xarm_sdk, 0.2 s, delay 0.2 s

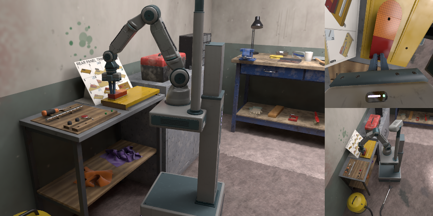R 466 65 940, -1 0 -100, -99 -13 1, 8. Base. Camera -360 1606 1433, 29 -90 -33, -95 -31 0
arm.set_servo_cartesian([465.8, 65.3, 940.4, 179.5, 0.1, -82.6])
arm.set_gripper_position(63)
base.move(0.0, 0.0, 0.0)

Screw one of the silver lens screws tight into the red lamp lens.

arm.set_servo_cartesian([466.4, 65.8, 939.3, 179.5, -0.1, -133.9])
arm.set_gripper_position(0)
